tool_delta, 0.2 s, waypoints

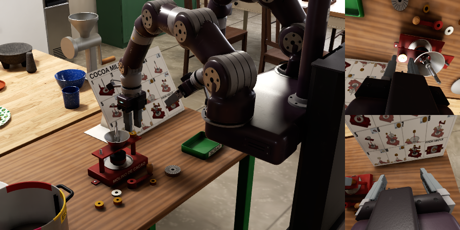R 20 746 1606, -57 70 42, 60 1 80, 94. L -134 779 1444, 1 100 0, -66 0 -75, 33. Base. Camera 1786, 0 45 89, 100 0 0

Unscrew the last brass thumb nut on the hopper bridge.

R500500500 L498500500500500502500 B500500500
